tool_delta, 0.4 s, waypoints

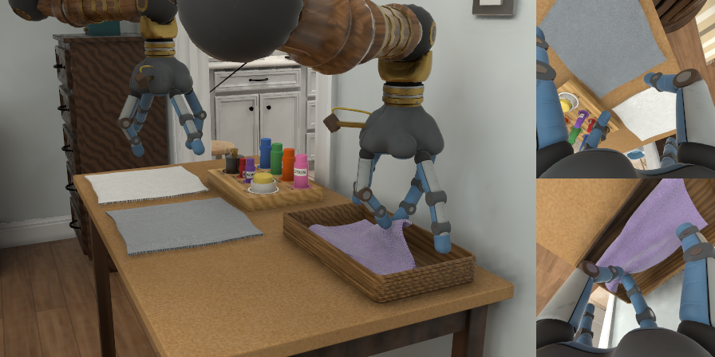R 199 314 885, 0 100 0, 93 0 37, 1, tips 0 -18 177, 116 0 177, 0 3 178, -115 0 177. L -215 266 1208, 0 100 0, -82 0 -58, 95, tips 0 57 179, 146 0 157, 0 -57 179, -144 0 159. Base. Camera 408, 0 27 96, 100 0 0

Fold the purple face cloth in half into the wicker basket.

R510496488500500501499t500510495i500500500m500481488r500500500 L500499500500500500501t500499500m500501500r497500498 B500500500
